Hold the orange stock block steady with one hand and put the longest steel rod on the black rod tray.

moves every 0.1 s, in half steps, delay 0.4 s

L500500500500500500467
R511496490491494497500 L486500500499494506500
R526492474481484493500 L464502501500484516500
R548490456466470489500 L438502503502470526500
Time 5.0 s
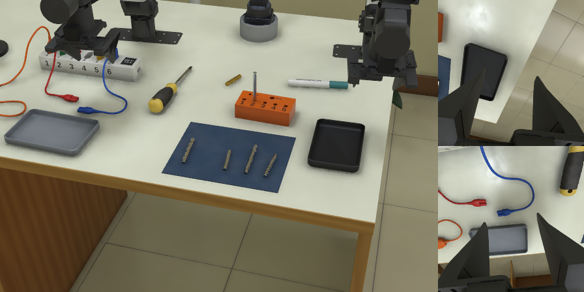C537 R427670555501600501598499480075 L571672526499600501598501481075

R574490440455454485500 L412502509506456538500
R599486432444442480500 L393508516515444544500
R617486428438432479500 L382512524523436547500
R627486428436428477500 L375516527533432548500
R630488434438424477500 L375520527541430546500
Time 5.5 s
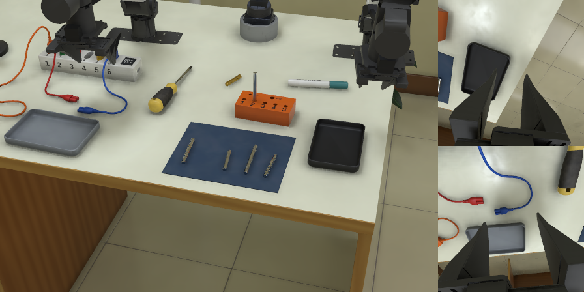C537 R429670553503600497599497484075 L568672526495600500599505485042

R632486440438424477500 L378518524547430545500
R634484447438422477500 L384516522553430543500
R637484455438422477500 L390514521557430540500
R638482465438420477500 L394510518560432537500
R643484472438420477500 L399504517564434537500
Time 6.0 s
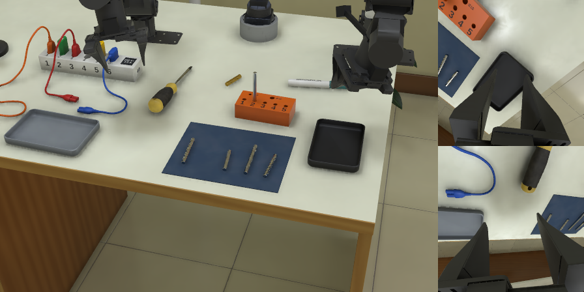C537 R446670545517595475597487519075 L553674530473596507595525517042

R647486480440420477500 L403498515566438535500
R648488490440420477500 L409500512570440532500
R647490498442420476500 L415502511571444530500
R643496507446422478500 L423504510571448526500
R636504516450426479500 L430506508568454522500
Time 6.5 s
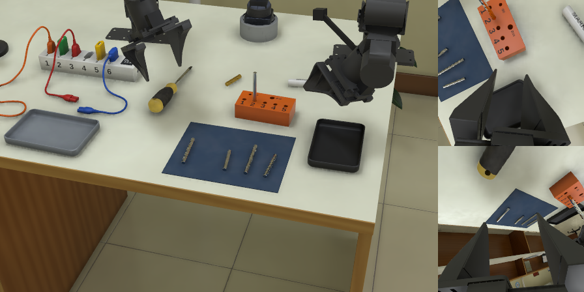C537 R467671541540584463581487558075 L539675533452586519578532554042

R623518522461434482500 L441508509562462519500
R605536529474444486500 L449512510555470514500
R584542524482456489500 L459514510544478512500
R567544512491468491500 L465514511536486509500
R547544503495478495500 L473512508527490506500
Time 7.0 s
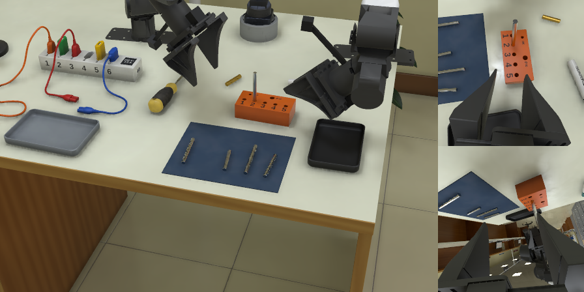C537 R489674544562571466551497586075 L528676535436571529556518581042

hold
hold
R512514502498492498500 L488508504
hold
hold
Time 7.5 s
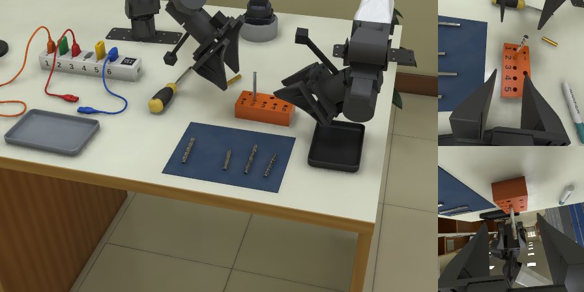C537 R501679547571565474533502595075 L522677536430562535547504588042

R512522502500496500500 L489506506503500504500
R518538499502498502500 L483498509497500507500
R524558496505502503500 L476490514493502507500
R530582496507504505500 L467482523487504508500
R530592496509506507500 L462476528483504511500
R526590496509506507500 L460470530481506511500
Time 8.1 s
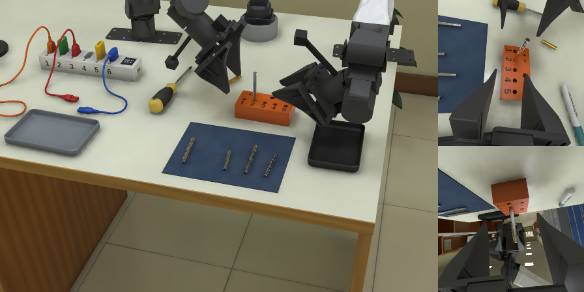C537 R502680546572565475531503595075 L522677536429561536546502589042

R521574495 L460472528
R517552495505504503500 L463480526485504510500
R514534496 L469488523491504507500
R510524497500502502460 L473490522
R508520499500502502460 L478488517495502505500
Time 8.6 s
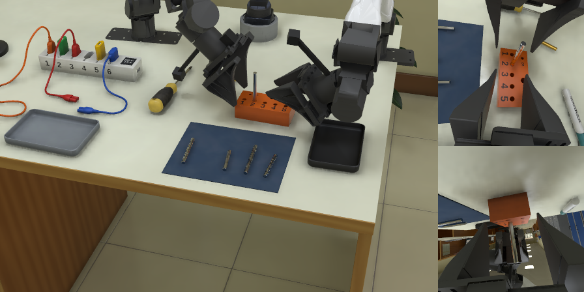C537 R506689546571567477531500595075 L518677540429561535548505587042

R506518499500502502460 L484484513495502505500
R506518501502502502490
R504518501502502502490
R504518501502502502490
hold
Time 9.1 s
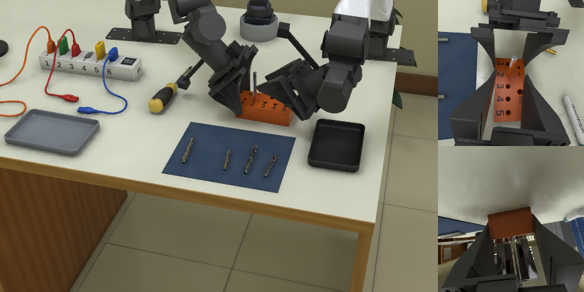C537 R508694545570568477532499595060 L514677544429561535551510586042

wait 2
L485502508499500504500
L476518514500500502500
L470528517504502501500
L473534520508502499460
L478530515508502499460
R504518501 L485530510508500499471
hold
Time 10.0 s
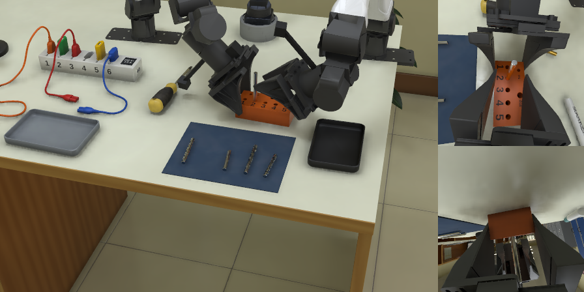C537 R508694545570568477532499595059 L512678544429561534551511585042

hold
hold
hold
L496500511
L498472512
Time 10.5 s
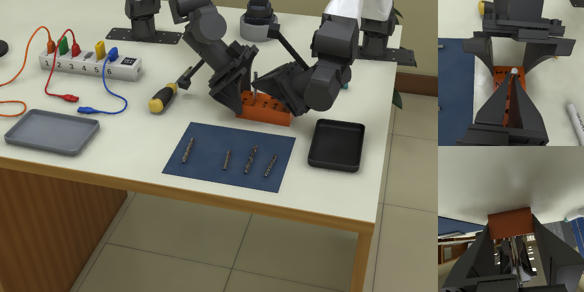C537 R508694545570568477532499595059 L509679546429561535552511585006

L500444512
L502420514504502499500
L508406511498504500500
L518402509492506499500
L543418502479510497500
L568444492464516491500
L582472482449522485500
L592492468433526482500
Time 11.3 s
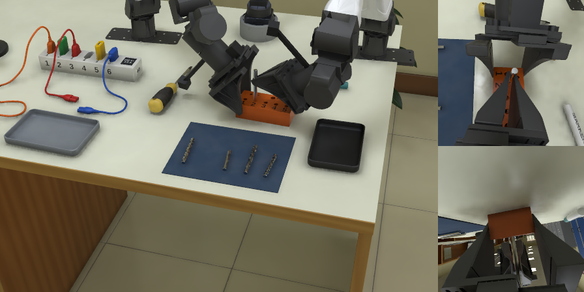C537 R508694545570568477532499595059 L510676546430561536552509585006

L587506461420532478500
L579514458412536477500
L569520451407540476500
L566524443405540474500
L561528438406540470500
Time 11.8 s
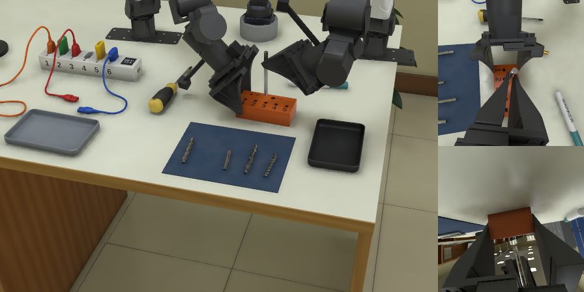C537 R508694545570568477532499595059 L517667544433568531556519580006

L559530436408540465500
L557530437411540463500
L555526433413540459500
L556522429415540456500
L556516427414538454500
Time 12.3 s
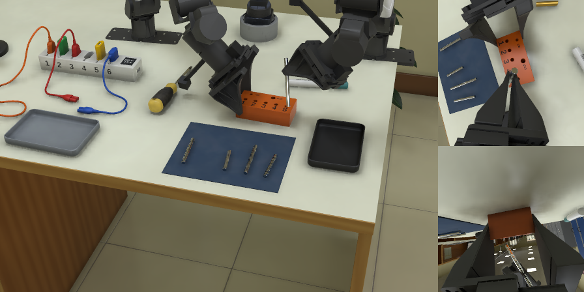C537 R508694545570568477532499595059 L527670538445583510572541556006

L557512425416538450500
L561508422417534448500
L565502419421532443500
L564498417423528443500
L563494422427526442500
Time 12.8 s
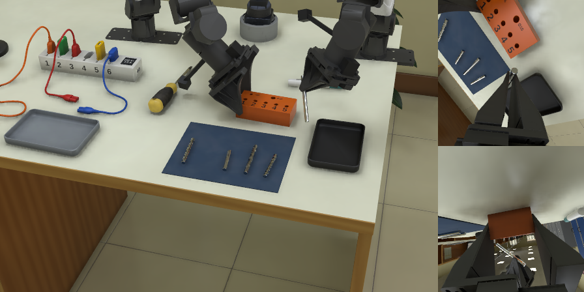C537 R508694545570568477532499595059 L535675530461591484588542523006

L558494429433522447500
L548498440444518454500
L539504452454514462500
L527516466467510471500
L521524479478506477500
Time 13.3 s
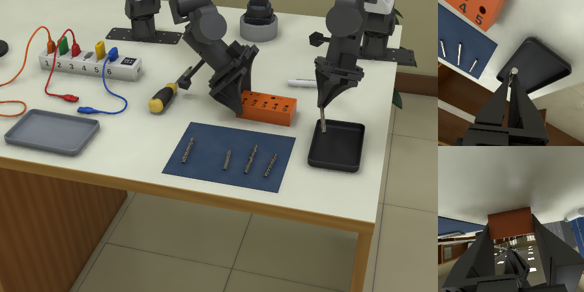C537 R508694545570568477532499595059 L544679521480588456598520496006

L514520484
hold
L502504488491502493500
L501504492
L499508494495502497500
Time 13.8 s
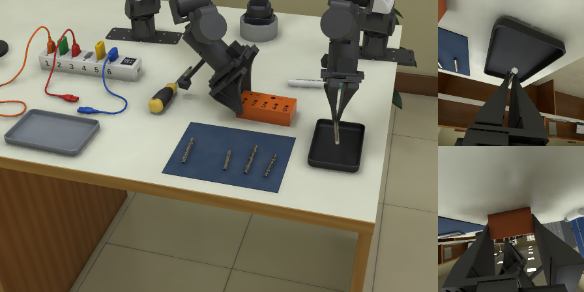C537 R508694545570568477532499595059 L551683516493581441599498486006

L497524494496502503500
L495542493499502506500
L495556495501502508500
L498564498503502510500
L498562500505502507500
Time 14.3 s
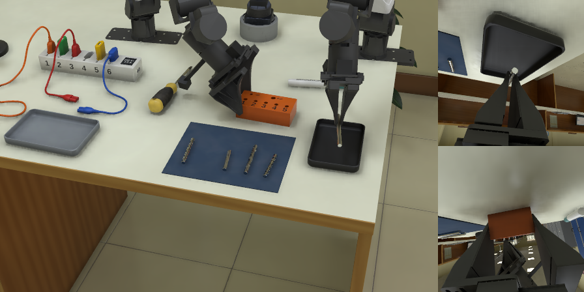C537 R508694545570568477532499595059 L552684514495578438599495486006

L500550502
hold
hold
hold
L500516498
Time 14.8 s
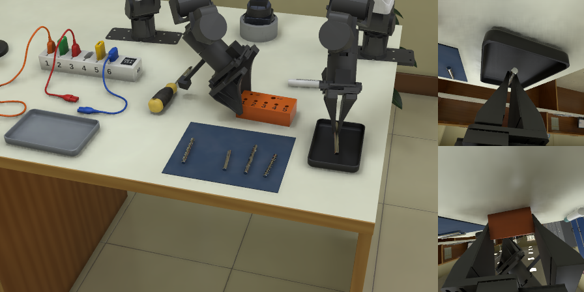C537 R508694545570568477532499595059 L551690515493579439599497485006

hold
L502516502502500502518
L502516502
hold
hold
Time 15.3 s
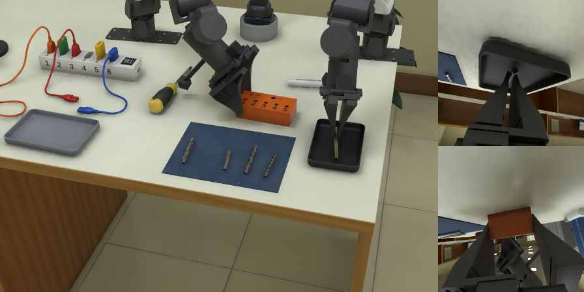C537 R508694545570568477532499595059 L551692515492579439599498485006

R502518502502502502515 L503514504
L505498507
L505478509504498499500
L506450513
R500512502 L508420515
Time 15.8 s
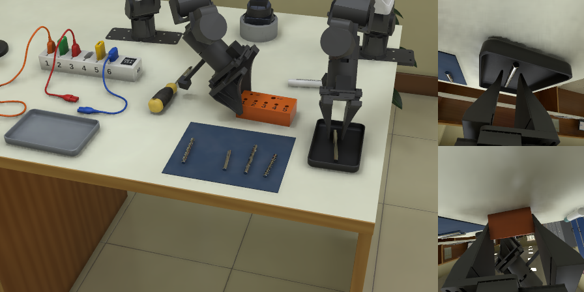C537 R508694545570568477532499595059 L551692514491578438599499484024

R489496510502498502500 L505394517
R478472515504496499500 L501376518
R461438522502494498500 L499376522496496503500
R446404530501492496500 L503390530498496500500
R432380533 L505410534500496498500
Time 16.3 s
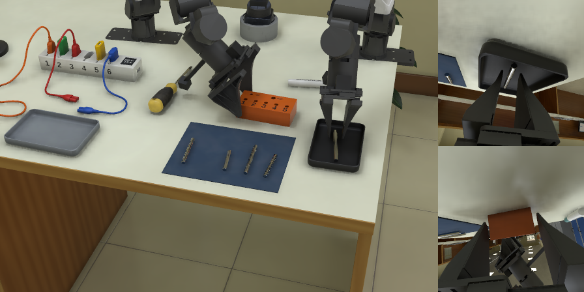C537 R508694545570568477532499595074 L552692516492580441599498484024

R424376534495494495500 L507424531497496496500
R428392533495494495500 L506436523
R438412530497494496500 L506446515
R451432524498496498500 L505456509496496499500
R466446517498496498500
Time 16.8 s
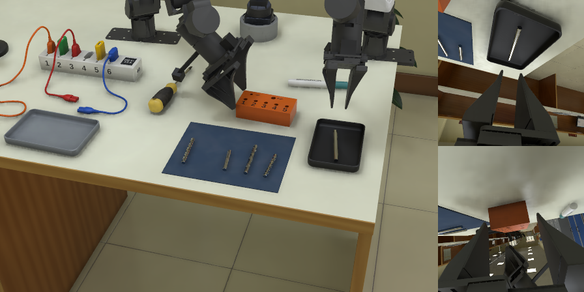C537 R503687547570568478532499595074 L551673517491578438599499485024

R479458511
hold
hold
hold
hold
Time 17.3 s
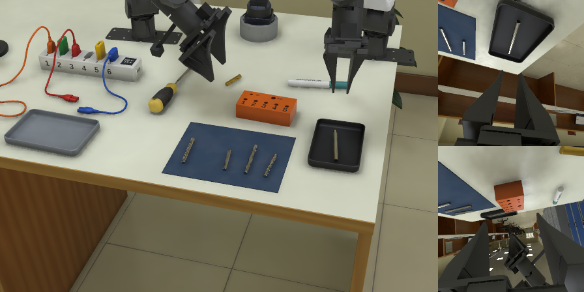C537 R492674550571566476532500595074 L552668520493578438599498486024

hold
hold
hold
hold
hold
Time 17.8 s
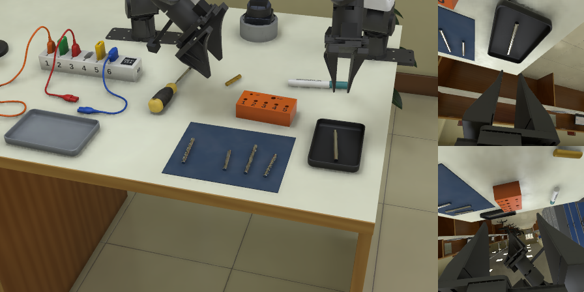C537 R491673551571567477531500595074 L552668520493579439599497486024

hold
hold
hold
hold
hold
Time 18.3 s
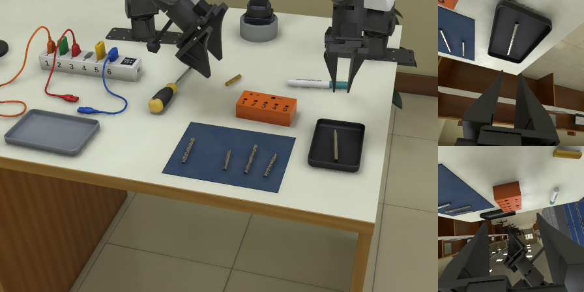C537 R491673552571567477531499595074 L552668520493579439599497486024

hold
hold
hold
hold
hold
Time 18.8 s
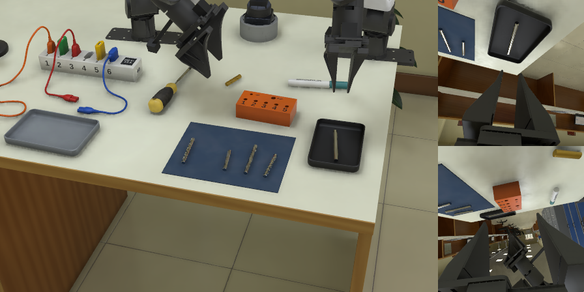C537 R491673552571567477531500595074 L552668520493579439599497486024

done
